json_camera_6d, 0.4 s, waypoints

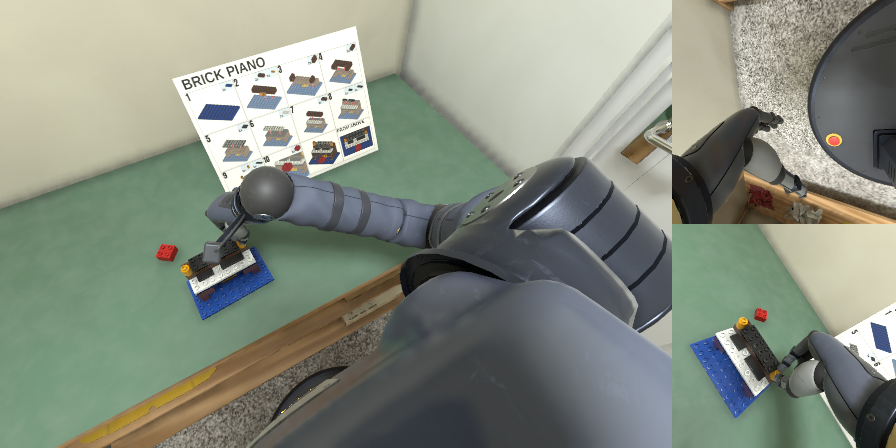R -192 27 614, 0 53 85, -86 -44 27, 0, tips 15 38 124, 16 56 125, 6 44 67, -10 41 59, -21 41 54. L -184 745 686, 65 67 36, 69 -31 -65, 96, tips 15 12 123, 21 -106 124, 4 -106 125, -13 -107 122, -28 -104 102. Base. Head -43 58. Camera 1436, 0 -53 -85
{"right": {"position": [-0.192, 0.027, 0.614], "rotation": [-0.511, 0.729, -0.456, -0.860, -0.436, 0.267], "gripper": 0.000, "thumb": [0.015, 0.038, 0.124], "index": [0.016, 0.056, 0.125], "middle": [0.006, 0.044, 0.067], "ring": [-0.010, 0.041, 0.059], "little": [-0.021, 0.041, 0.054]}, "left": {"position": [-0.184, 0.745, 0.686], "rotation": [0.329, -0.668, 0.668, 0.689, -0.314, -0.654], "gripper": 0.096, "thumb": [0.015, 0.012, 0.123], "index": [0.021, -0.106, 0.124], "middle": [0.004, -0.106, 0.125], "ring": [-0.013, -0.107, 0.122], "little": [-0.028, -0.104, 0.102]}, "base": [0.000, 0.000, 0.000], "head": [-0.758, 1.012]}

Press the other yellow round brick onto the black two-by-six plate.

{"right": {"position": [-0.193, 0.026, 0.613], "rotation": [-0.511, 0.729, -0.456, -0.860, -0.431, 0.275], "gripper": 0.000, "thumb": [0.015, 0.037, 0.124], "index": [0.015, 0.059, 0.125], "middle": [0.006, 0.044, 0.067], "ring": [-0.010, 0.041, 0.060], "little": [-0.021, 0.041, 0.054]}, "left": {"position": [-0.184, 0.745, 0.685], "rotation": [0.329, -0.667, 0.668, 0.688, -0.315, -0.654], "gripper": 0.096, "thumb": [0.015, 0.012, 0.123], "index": [0.021, -0.106, 0.124], "middle": [0.004, -0.106, 0.125], "ring": [-0.013, -0.107, 0.122], "little": [-0.028, -0.104, 0.102]}, "base": [0.000, 0.000, 0.000], "head": [-0.758, 1.012]}
